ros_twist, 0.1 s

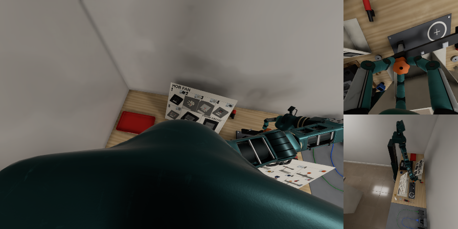R 349 -491 1075, 0 0 -100, -77 -64 0, 33, tips 0 -24 152, 22 12 152, -23 13 152. Base. Camera 89 9 1691, 40 7 -91, 17 -99 0

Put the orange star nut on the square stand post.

twist: {linear: {x: 0.000, y: 0.000, z: -0.021}, angular: {x: 0.00, y: 0.00, z: 0.00}}
gripper: {position: 0.019}
thumb: {thumb_x: 0.000, thumb_y: 0.000, thumb_z: 0.000}
index: {index_x: 0.000, index_y: 0.000, index_z: 0.000}
middle: {middle_x: 0.000, middle_y: 0.000, middle_z: 0.000}
cmd_vel: {linear: {x: 0.000, y: 0.000}, angular: {z: 0.00}}
